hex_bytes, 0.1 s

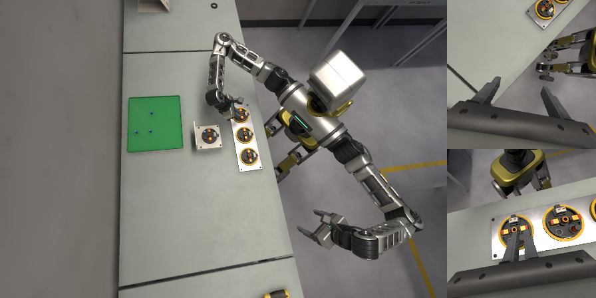R 168 895 519, 62 78 10, 15 0 -99, 11. L 404 776 12, -27 91 32, 77 0 64, 84. Base. Camera 953, 10 93 34, 99 -10 0

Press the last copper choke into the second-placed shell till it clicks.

7E180C829800800800FF28008008008008008003CD800800800
